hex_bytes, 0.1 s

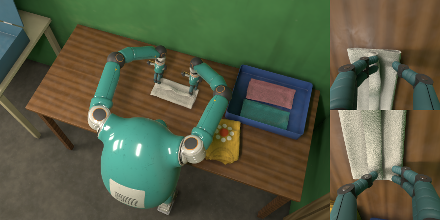R 111 1729 1017, -5 99 -16, 37 17 91, 29, tips 0 -24 146, 12 22 146, -12 22 146. L -93 1731 1107, -7 99 -15, 37 17 92, 29, tips 0 24 145, 12 -22 146, -12 -23 146. Base. Camera 1775, -3 89 46, 100 3 0

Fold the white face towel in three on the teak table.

8018387EE79A7FE802C6680080080080080080080080080080183A7EC78C800800C4D800800800800800800800800800800800800
